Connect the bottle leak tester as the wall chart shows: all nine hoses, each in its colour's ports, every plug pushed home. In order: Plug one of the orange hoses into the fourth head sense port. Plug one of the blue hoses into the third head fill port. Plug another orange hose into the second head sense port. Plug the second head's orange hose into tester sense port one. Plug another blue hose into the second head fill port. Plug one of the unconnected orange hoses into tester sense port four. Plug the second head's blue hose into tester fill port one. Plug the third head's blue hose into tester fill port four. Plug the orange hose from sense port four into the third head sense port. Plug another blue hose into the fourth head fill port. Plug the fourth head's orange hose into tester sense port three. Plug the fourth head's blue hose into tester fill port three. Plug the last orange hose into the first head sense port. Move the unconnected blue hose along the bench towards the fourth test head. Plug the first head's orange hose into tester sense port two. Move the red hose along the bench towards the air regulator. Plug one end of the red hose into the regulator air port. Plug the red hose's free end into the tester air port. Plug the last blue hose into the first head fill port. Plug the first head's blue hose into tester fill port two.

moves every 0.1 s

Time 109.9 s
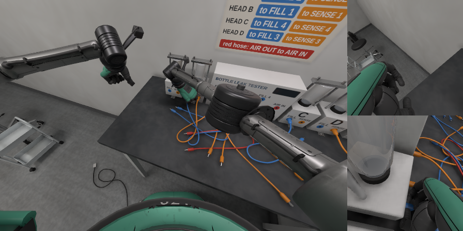C550 R524621377499592540584522451000t514537605i518558608m507546562r490543556l478542551e536554297 L454577354515597521582500442014t517473607i517433608m506456574r490460566l479461559e397534283 E500547

R501499497
R500500495
R500500495
hold
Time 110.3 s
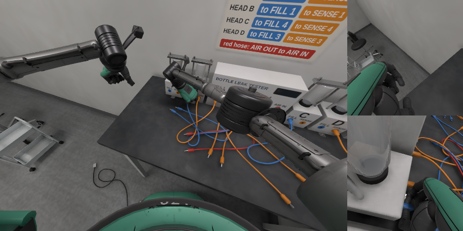C551 R524621375499592540585522451001t516536605i518557608m507546562r490543556l478542551e544556297 L454577354515597521582500442014t517473607i517433608m506456574r490460566l479461559e397534282 E500547

hold
hold
R500499498t504520487i505480486 L500499487
R500499499t502510495i502490495 L500499475
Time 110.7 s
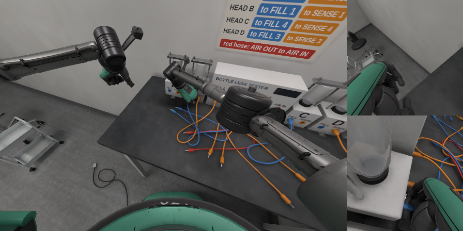C551 R524621375499592539585522451001t515535605i518557608m507546562r490543556l478542551e544556297 L454577351515597521582500442014t517473607i517433608m506456574r490460566l479461559e396534281 E500547

Rt501500500i500499500 L500499470
Rt501499500i500501500 L500499470500499499500
Rt501498500i500501499 L500499474e491497490
Rt500498500i500501499 L500500479500500500500
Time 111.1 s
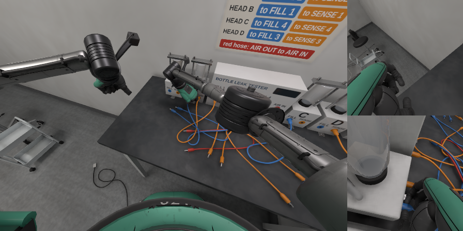C550 R524621376499592539585522451005t516533606i518559609m507546562r490543556l478542551e543556298 L454577340515596522582500443014t517473607i517433608m506456574r490460566l479461559e392535277 E500547

Rt500496499i500503499 L500500487
R500499499t500492501i499509499m500499505r500498504l501499504
R498493494t501493501i499510499m500499506r500499504l500499503e515500503
R497487486500499500500t501498500i499508499m500500506r500498507l501498506e529501505
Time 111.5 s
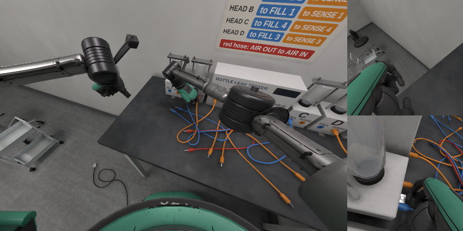C550 R524619374499592540585522451016t516525607i517569607m507545567r490542559l478540554e546556298 L454577337515596522582500443014t517473607i517433608m506456574r490460566l479461559e391534276 E500547

R497482478499492499500i499501500m499500506l500499503
R499480472497484498500i500498501m499499505r500500503l500500503
R501479468496476496500m500499504r500500502l500500502
R503478466496469495500i500498500r500500502l501499502
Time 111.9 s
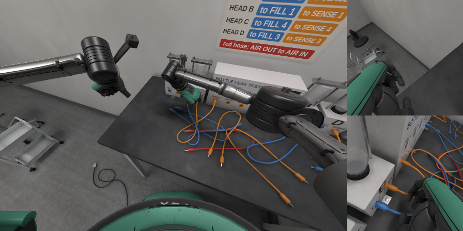C550 R523611362493593535596517476014t517527606i517568608m506544573r490541564l478539558e564557299 L454577337515596521582500443014t517473607i517433608m506456574r490460566l479461559e391534276 E500547

R506478466496465494500l501500501e548490495
R509479467496464493500r500500501l500500501e546485493
R512480470497466492500l500500501e544484490
R513480473498468493500e540484488
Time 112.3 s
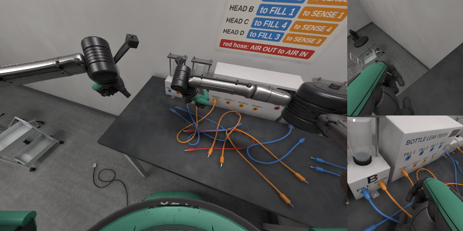C550 R527602348486595527597507525014t517527606i517567608m506544574r490540566l479539559e584552295 L454577337515596521582500443014t517473607i517433608m506456574r490460566l479461559e391535276 E500547

R513482476499472494500e538485486
R514484477499476494500e534486485
R513487479500482496500e529489485
R511490481500488498500 L500499500
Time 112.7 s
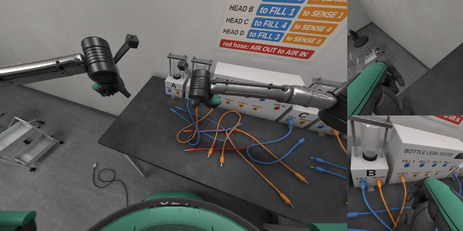C550 R533596339485596522584501554014t517527606i517567608m506544574r490540566l479539560e599546289 L454577337515596521582500443014t517473607i517433608m506456574r490460566l479461559e391535276 E500547

R507495488
hold
R500500500499500499500
hold
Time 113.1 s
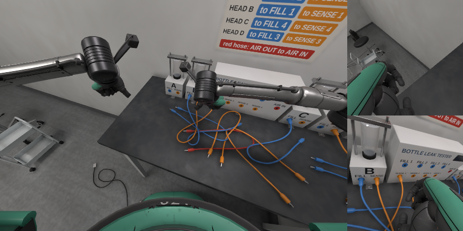C550 R534595337486597521582500557014t517527606i517567608m506544574r490540566l479539560e602546287 L454577337515596521582500443014t517473607i517433608m506456574r490460566l479461559e391534276 E500547

R500500500500500500500
R500499500
hold
L501500499
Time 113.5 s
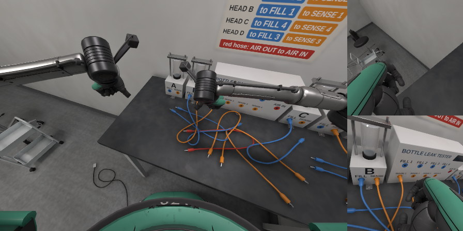C550 R534595337485597521582500557014t517527606i517567608m506544574r490540566l479539560e602546287 L454577337515596522582500443014t517473607i517433608m506456574r490460566l479461559e391534276 E500547

hold
hold
R500499500
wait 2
B500500497
B501500489
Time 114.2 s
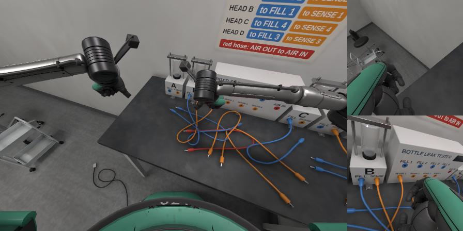C550 R534595337485597521582500557014t517527606i517567608m506544574r490540566l479539560e602545287 L454577337515596521582500443014t517473607i517433608m506456574r490460566l479461559e391535276 E500547

B503500477
B505500464
B506500453
B507500443
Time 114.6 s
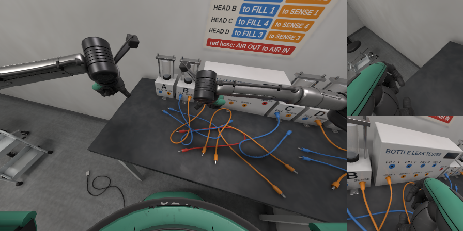C550 R534595337485597521582500557014t517527606i517567608m506544574r490540566l479539560e602545287 L454577337515596522582500443014t517473607i517433608m506456574r490460566l479461559e391535276 E500547

B508499435
B509499428
B509499424
L501499500 B509500422
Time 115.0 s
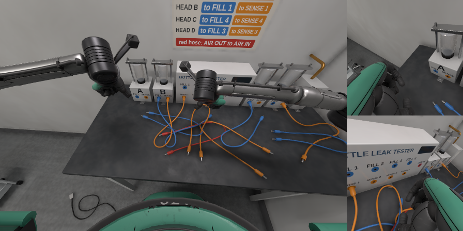C550 R534595337485597521582500557014t517527606i517567608m506544574r490540566l479539560e602545287 L454577337515596521582500443014t517473607i517433608m506456574r490460566l479461559e391535276 E500547

B509500422
B509499425
B509499430
B508500436
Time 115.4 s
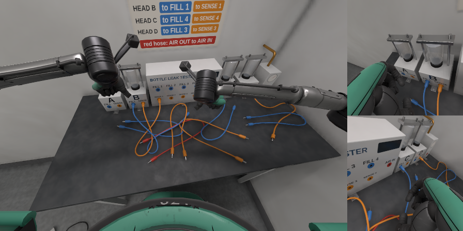C550 R534595337485597521582500557014t517527606i517567608m506544574r490540566l479539560e602545287 L454577337515596521582500443014t517473607i517433608m506456574r490460566l479461559e391534276 E500547

B507500444
B506500455
B504500466
B503500478
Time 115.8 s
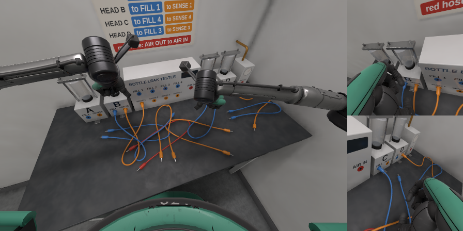C550 R534595337485597521582500557014t517527606i517567608m506544574r490540566l479539560e602545287 L454577337515597521582500443014t517473607i517433608m506456574r490460566l479461559e391534276 E500547

hold
hold
hold
hold
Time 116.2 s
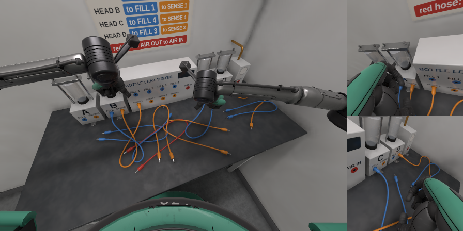C550 R534595337485597521582500557014t517527606i517567608m506544574r490540566l479539560e602545287 L454577337515597521582500443014t517473607i517433608m506456574r490460566l479461559e391534276 E500547

hold
hold
R488491506505492503500
R475482512511484507500
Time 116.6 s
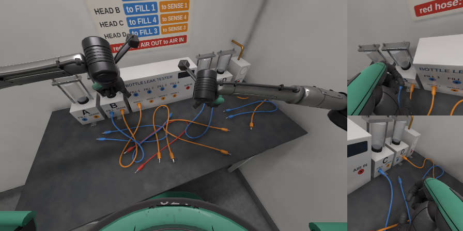C550 R530592339481595524578500563014t517527606i517567608m506544574r490540566l479539560e602545287 L454577337515596521582500443014t517473607i517433608m506456574r490460566l479461559e391534276 E500547

R465474516516477509500
R459469517519471508500e507493496
R453464513522465507500e508491495
R449462507524460505500e510493493
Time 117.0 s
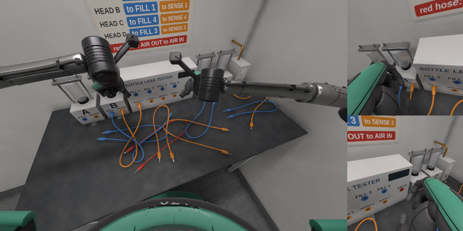C550 R511579345457583535543485589014t517527606i517567608m506544574r490540566l479539560e604542286 L454577337515596521582500443014t517473607i517433608m506456574r490460566l479461559e391534276 E500547

R449465497524457502500e510495492
R451470487524456499500e508496493
R456479476523456495500e508495494
R462488468522456492500e507491495
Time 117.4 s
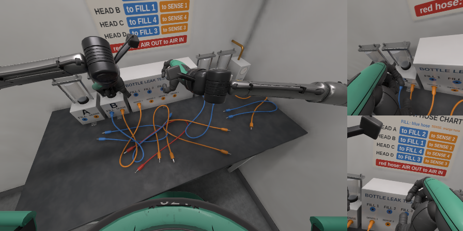C550 R493568340441575529490457590014t517527606i517567608m506544574r490540566l479539560e607540284 L454577337515596521582500443014t517473607i517433608m506456574r490460566l479461559e391534276 E500547

R471500461520456490500e507485495
R479509456518455488500e504475497
R489519453517455486500e498460500
R499526452516455485500
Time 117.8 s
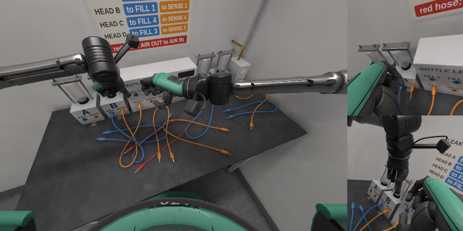C550 R483573319443582510428445542014t517527606i517567608m506544574r490540566l479539560e608529283 L454577337515596521582500443014t517473607i517433608m506456574r490460566l479461559e391534276 E500547

R511533453514455484500
R521536456512455484500
R533541462510456483500
R543543467509457482500e474474507
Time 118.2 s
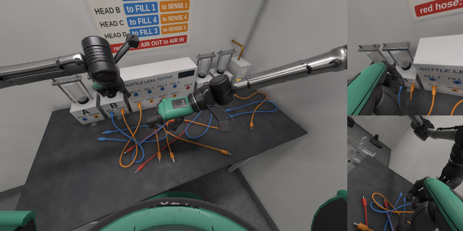C550 R492588303459591496410459487014t517527606i517567608m506544574r490540566l479539560e599510285 L454577337515596522582500443014t517473607i517433608m506456574r490460566l479461559e391534276 E500547

R551542476507459482500e485492507
R556541484504462481500e494508508
R560539492502465480500e497517509
R561535498501468480500e498521509
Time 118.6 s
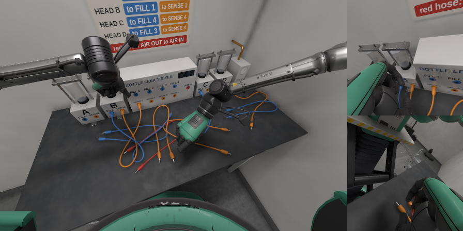C550 R519607295492599488428486432014t517527606i517567608m506544574r490540566l479539560e596511288 L454577337515596521582500443014t517473607i517433608m506456574r490460566l479461559e391534276 E500547

R558529504499472481500e500523508
R554523508498476481500e501527507 Le500499500
R548519510497480483500e501530506
R542516512496484484500e500527505
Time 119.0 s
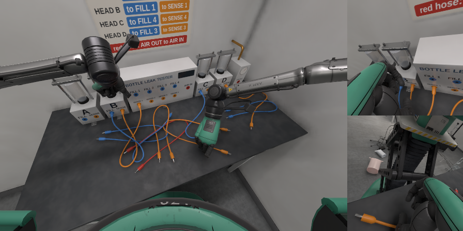C550 R542617298520597487452498412014t517527606i517567608m506544574r490540566l479539560e598523290 L454577337515596521582500443014t517473607i517433608m506456574r490460566l479461559e391534276 E500547

R535512512496487486500e497523505
R528509510496490488500e497521504
R516505507498495493500e497513503
Re499504501
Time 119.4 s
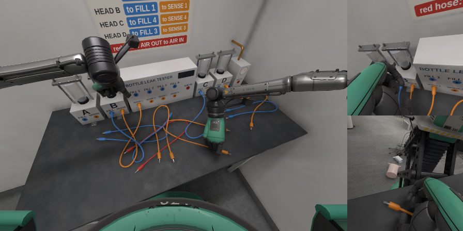C550 R552620302534593486462499407014t517527606i517567608m506544574r490540566l479539560e597531291 L454577337515596521582500443014t517473607i517433608m506456574r490460566l479461559e391534276 E500547

R501500500
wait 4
R500501499
hold
hold
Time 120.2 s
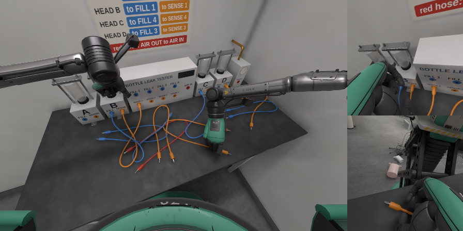C550 R552620301534593486463500407014t517527606i517567608m506544574r490540566l479539560e597531291 L454577337515596521582500443014t517473607i517433608m506456574r490460566l479461559e391534276 E500547

hold
R505503497500500499500
R509507493e508507495
R509511493e511513493
R507512495e506512496
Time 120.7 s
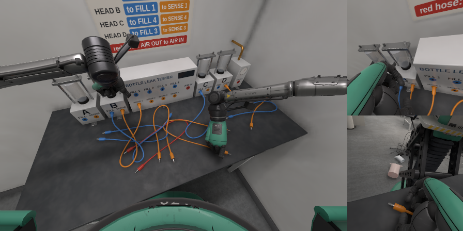C550 R555623299535593486463500407014t517527606i517567608m506544574r490540566l479539560e600534290 L454577337515596522582500443014t517473607i517433608m506456574r490460566l479461559e391534276 E500547

R505512496e503509498
R503511498e500506500
R501510499
R501508499
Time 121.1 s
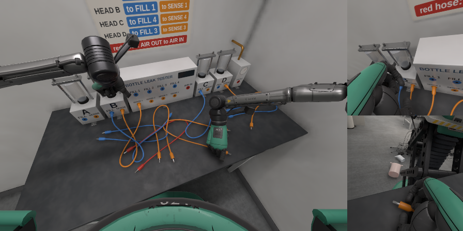C550 R556628298535593486462500407014t517527606i517567608m506544574r490540566l479539560e600537289 L454577337515596521582500443014t517473607i517433608m506456574r490460566l479461559e391534276 E500547

R501505499
Rt500502501i500498501
Rt500504501i500496501
hold
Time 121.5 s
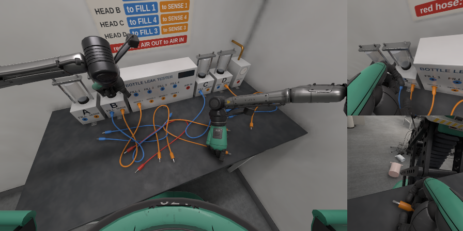C550 R556628298535593486463500407012t518528606i517565607m506544574r490540566l479539560e600537290 L454577337515596522582500443014t517473607i517433608m506456574r490460566l479461559e391534276 E500547

Rt500504500i501495500
Ri501495500
hold
Rt499502501i500496501
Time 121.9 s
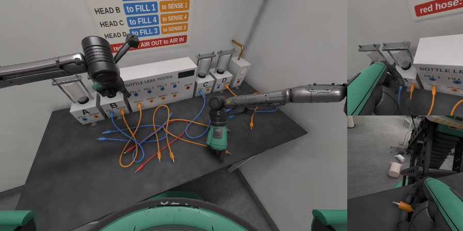C550 R556628298535593486463500407005t518532606i519560607m506544574r490540566l479539560e600537290 L454577337515596521582500443014t517473607i517433608m506456574r490460566l479461559e391534276 E500547

Rt499503501i500496501
Rt500499500i499500500
Rt500507496i501493496m500500499r500500499l500500499
Rt502516491i503485490m500500497r500500497l501500497
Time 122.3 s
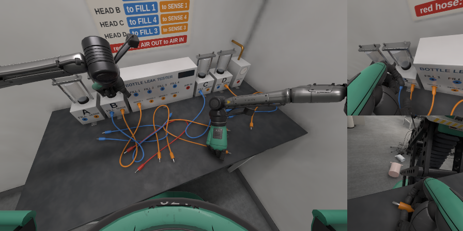C550 R556628298535593486463500407004t518532606i518558607m506544574r490540566l479539560e600537290 L454577337515596522582500443014t517473607i517433608m506456574r490460566l479461559e391534276 E500547

Rt502522488i504481487
Rm500500497r500500497l501501497
Rt503521488i504480487m500500497r500500497
Rm500500497r500500497l500500498
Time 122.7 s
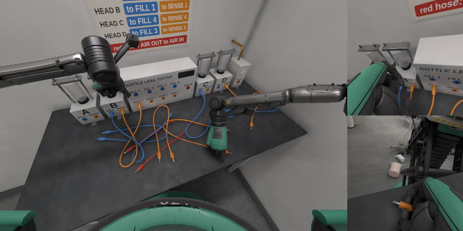C550 R556628298535593486463500407000t518535605i519557606m507544569r490540562l479540556e600537290 L454577337515596522582500443014t517473607i517433608m506456574r490460566l479461559e391534276 E500547

Rm500500497r500500497l500500498
hold
R500500500m500500497r500501497l500501498
R498493502
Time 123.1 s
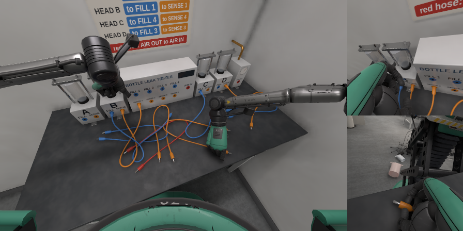C550 R556628298535593486463500407000t518535605i519557606m507544565r490541558l479540553e600537290 L454577337515596521582500443014t517473607i517433608m506456574r490460566l479461559e391534276 E500547

R495485505m500500497l500501498
R490482512501495499500t502517490i504483489m500501498r499501498
R485485518502489499500t501513493i503486493m500501498l500501498
R481489521503481499500t500509496i502490496m500501498
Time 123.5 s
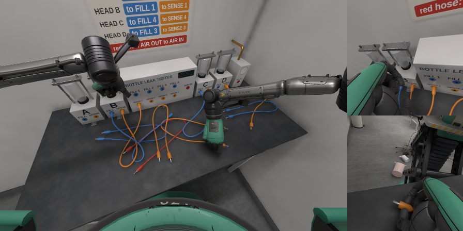C550 R551622304537593492473502404001t518535605i518557607m507545563r490542556l478542551e596535292 L454577337515596522582500443014t517473607i517433608m506456574r490460566l479461559e391534276 E500547

R480492523503475499500i502490495r500502499l500501499
R480495523504471500500t501510495i503488493
R480496523505469500500m500500501r500501500
R480497523505468501500t502513493i499486491l500500501
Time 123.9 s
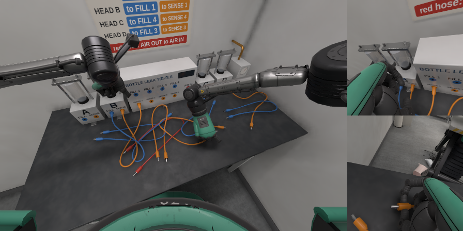C550 R543620315536592514516508402000t516535606i527555607m507545562r490543555l478542550e582533298 L454577337515596521582500443014t517473607i517433608m506456574r490460566l479461559e391534276 E500547

R481498523505468501500t503516491
R482498522505468502500t505518489i497485490
R482498522505468502500t505520487i501482487e480490504
R482499522504469503500i503482488e485488502
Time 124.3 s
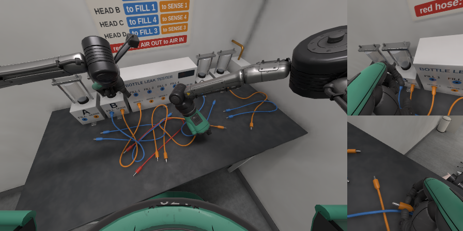C550 R534619326521592534559516421001t517535606i519557607m507545563r490543556l478542551e573530301 L454577337515596521582500443014t517473607i517433608m506456574r490460566l479461559e391534276 E500547

R483499522503469503500
R483499522503468504500t505522486i505480486
R483499522503468504500i505480486
R483499522502469505500
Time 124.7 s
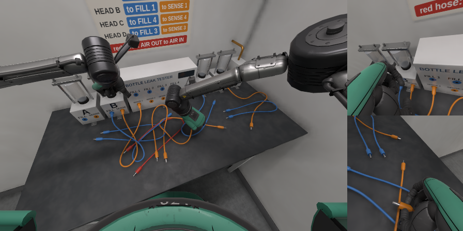C550 R527619335500591541585521452001t517535606i519557607m507545563r490543556l478542551e569527301 L454577337515596521582500443014t517473607i517433608m506456574r490460566l479461559e391534276 E500547

R484499523502469505500
R484499524502469505500
R484499524501470505500
R485499523500473504500
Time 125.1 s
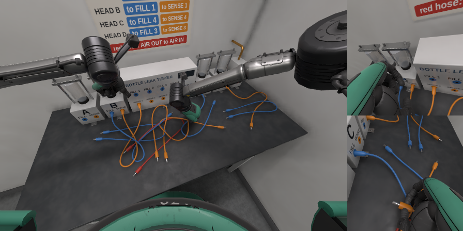C550 R519619345475589537596529495001t518535606i519557607m507545563r490543556l478542551e571525301 L454577337515596521582500443014t517473607i517433608m506456574r490460566l479461559e391534276 E500547

R487499522500475504500
R489500520500478504500
R490500519499482503500
R491500519499489502500
